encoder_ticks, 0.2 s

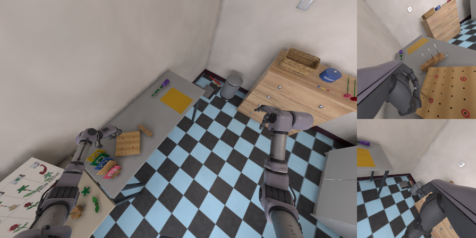R joints 24 25 91 25 -78 1, 592 -425 1120, 0 0 -100, 100 0 0, 96, tips 15 -12 123, 26 105 124, 5 106 125, -16 106 122, -40 102 103. L joints 4 38 69 77 -52 -60, 446 488 900, 5 -8 -100, -86 50 -9, 0, tips 15 -38 108, 21 -52 109, 5 -44 68, -12 -41 61, -27 -38 55. Torso joints 656. Base. Camera 222 8 1748, 44 6 -90, 13 -99 0
2325,2330,3086,2328,1155,2054,96,15,-12,123,26,105,124,5,106,125,-16,106,122,-40,102,103,2092,2484,2833,2926,1455,1368,0,15,-38,108,21,-52,109,5,-44,68,-12,-41,61,-27,-38,55,656,0,0,2048

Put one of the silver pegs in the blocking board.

2325,2330,3086,2328,1155,2054,96,15,-12,123,26,105,124,5,106,125,-16,106,122,-40,102,103,2098,2481,2821,2927,1454,1359,0,16,-41,107,21,-49,108,5,-44,68,-11,-41,61,-27,-38,55,656,0,0,2048
